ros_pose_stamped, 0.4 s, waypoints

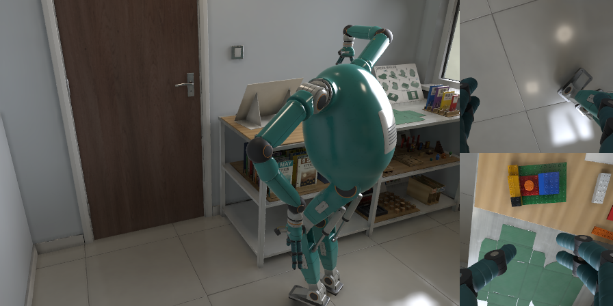R 243 -685 1101, -2 0 -100, 98 -21 -2, 45, tips 0 -32 145, 12 30 146, -12 30 146. L -8 395 522, 0 -1 -100, 67 -75 1, 126, tips 0 75 145, 12 -74 147, -12 -74 147. Base. Camera -547 1543 1480, 56 -74 -38, -80 -60 0
right_pose: {position: {x: 0.2426, y: -0.6854, z: 1.1012}, orientation: {x: -0.777, y: -0.630, z: 0.008, w: 0.006}}
right_gripper: {position: 0.0449}
right_thumb: {thumb_x: 0.0000, thumb_y: -0.0317, thumb_z: 0.1453}
right_index: {index_x: 0.0115, index_y: 0.0303, index_z: 0.1463}
right_middle: {middle_x: -0.0115, middle_y: 0.0303, middle_z: 0.1464}
left_pose: {position: {x: -0.0083, y: 0.3948, z: 0.5216}, orientation: {x: 0.934, y: 0.356, z: 0.001, w: 0.004}}
left_gripper: {position: 0.1261}
left_thumb: {thumb_x: 0.0000, thumb_y: 0.0751, thumb_z: 0.1455}
left_index: {index_x: 0.0115, index_y: -0.0740, index_z: 0.1466}
left_middle: {middle_x: -0.0115, middle_y: -0.0740, middle_z: 0.1466}
base: {forward: 0.0000, left: 0.0000, turn_left: 0.000}

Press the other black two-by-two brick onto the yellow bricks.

right_pose: {position: {x: 0.2434, y: -0.6840, z: 1.1019}, orientation: {x: -0.777, y: -0.630, z: 0.008, w: 0.005}}
right_gripper: {position: 0.0450}
right_thumb: {thumb_x: 0.0000, thumb_y: -0.0313, thumb_z: 0.1455}
right_index: {index_x: 0.0115, index_y: 0.0301, index_z: 0.1462}
right_middle: {middle_x: -0.0115, middle_y: 0.0301, middle_z: 0.1463}
left_pose: {position: {x: -0.0077, y: 0.3952, z: 0.5208}, orientation: {x: 0.934, y: 0.356, z: 0.000, w: 0.005}}
base: {forward: 0.0183, left: 0.0259, turn_left: 0.009}
